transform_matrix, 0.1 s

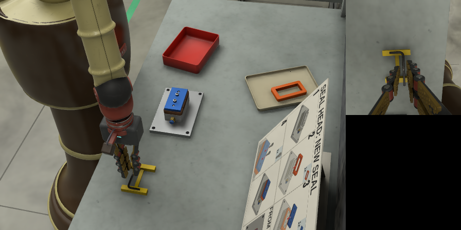R 407 -344 897, 1 -1 -100, -98 -17 -1, 15. Camera 929 -1018 1945, -34 61 -72, 91 42 -8
matrix: 0.174 -0.985 0.007 0.407 -0.985 -0.174 -0.007 -0.344 0.008 -0.006 -1.000 0.897; gripper: 0.015

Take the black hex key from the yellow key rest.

matrix: 0.174 -0.985 0.000 0.407 -0.985 -0.174 -0.002 -0.344 0.002 0.000 -1.000 0.909
